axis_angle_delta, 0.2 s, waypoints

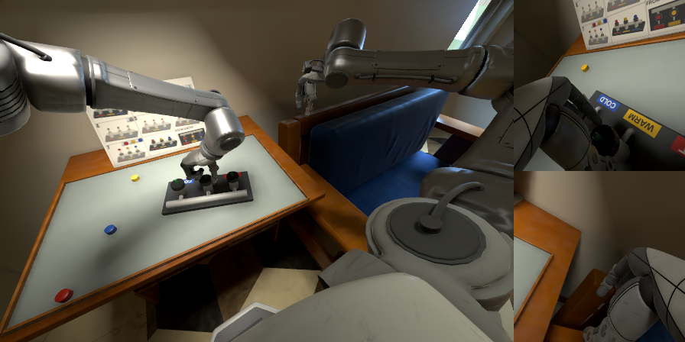R 569 -483 228, 0 0 -100, 96 -26 0, 29, tips 14 20 134, 17 82 135, 7 47 80, -11 43 71. L 549 -81 87, 0 -1 -100, -68 -74 0, 29, tips 13 -19 134, 17 -82 136, 7 -47 80, -11 -43 71. Base. Camera 126 -43 504, 62 -35 -70, -49 -87 0

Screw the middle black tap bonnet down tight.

right position: 0.0 0.0 0.0; thumb: 0.0 -0.1 0.0; index: 0.0 0.0 0.0; middle: 0.0 0.0 0.0; ring: 0.0 0.0 -0.1
left position: -0.1 0.0 -0.1; rotation: 0.01 0.02 1.00 25.0; gripper: 3.0; thumb: 0.0 0.0 0.0; middle: 0.0 0.0 0.0; ring: 0.0 0.0 0.0
base: 0.0 0.0 0.0
